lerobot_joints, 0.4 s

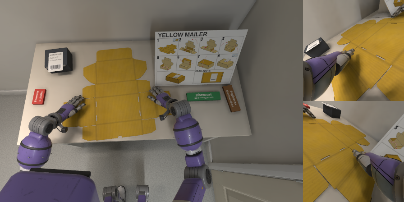R joints 55 32 -16 92 49 -75 -2, 560 -216 794, -11 12 -99, 93 37 -6, 31, tips 56 104 74, 26 144 97, 3 156 99, -18 146 96. L joints 46 34 -12 106 41 -77 12, 522 219 795, -8 -14 -99, -98 20 6, 30, tips 55 -104 74, 27 -143 97, 4 -155 100, -18 -146 97. Torso joints 389. Base. Camera 284 -153 1721, 32 -2 -95, -4 -100 1
{"right_j1.pos": 55.3, "right_j2.pos": 32.1, "right_j3.pos": -16.2, "right_j4.pos": 92.3, "right_j5.pos": 48.6, "right_j6.pos": -75.3, "right_j7.pos": -2.3, "right_grip.pos": 32, "right_thumb_x.pos": 55.7, "right_thumb_y.pos": 103.9, "right_thumb_z.pos": 74.3, "right_index_x.pos": 26.5, "right_index_y.pos": 143.5, "right_index_z.pos": 96.7, "right_middle_x.pos": 3.2, "right_middle_y.pos": 155.6, "right_middle_z.pos": 99.1, "right_ring_x.pos": -18.1, "right_ring_y.pos": 145.9, "right_ring_z.pos": 96.2, "left_j1.pos": 45.6, "left_j2.pos": 33.6, "left_j3.pos": -12.4, "left_j4.pos": 105.6, "left_j5.pos": 40.8, "left_j6.pos": -76.9, "left_j7.pos": 11.8, "left_grip.pos": 32, "left_thumb_x.pos": 55.4, "left_thumb_y.pos": -103.8, "left_thumb_z.pos": 74.4, "left_index_x.pos": 27.1, "left_index_y.pos": -143.3, "left_index_z.pos": 97.0, "left_middle_x.pos": 3.7, "left_middle_y.pos": -155.2, "left_middle_z.pos": 99.8, "left_ring_x.pos": -18.3, "left_ring_y.pos": -145.7, "left_ring_z.pos": 96.9, "t1.pos": 389.0, "forward.pos": 0.0, "left.pos": 0.0, "turn_left.pos": 0.0}

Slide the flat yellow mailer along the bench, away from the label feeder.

{"right_j1.pos": 47.2, "right_j2.pos": 34.4, "right_j3.pos": -14.5, "right_j4.pos": 103.7, "right_j5.pos": 47.1, "right_j6.pos": -76.7, "right_j7.pos": 4.1, "right_grip.pos": 30, "right_thumb_x.pos": 55.5, "right_thumb_y.pos": 104.0, "right_thumb_z.pos": 74.3, "right_index_x.pos": 26.4, "right_index_y.pos": 143.6, "right_index_z.pos": 96.6, "right_middle_x.pos": 4.4, "right_middle_y.pos": 152.4, "right_middle_z.pos": 102.4, "right_ring_x.pos": -18.1, "right_ring_y.pos": 143.9, "right_ring_z.pos": 98.2, "left_j1.pos": 39.7, "left_j2.pos": 35.8, "left_j3.pos": -10.5, "left_j4.pos": 112.4, "left_j5.pos": 41.9, "left_j6.pos": -77.8, "left_j7.pos": 13.4, "left_grip.pos": 31, "left_thumb_x.pos": 55.4, "left_thumb_y.pos": -103.7, "left_thumb_z.pos": 74.4, "left_index_x.pos": 27.2, "left_index_y.pos": -143.4, "left_index_z.pos": 97.0, "left_middle_x.pos": 4.5, "left_middle_y.pos": -151.9, "left_middle_z.pos": 103.6, "left_ring_x.pos": -17.7, "left_ring_y.pos": -145.2, "left_ring_z.pos": 95.2, "t1.pos": 388.8, "forward.pos": 0.0, "left.pos": 0.1, "turn_left.pos": 0.0}
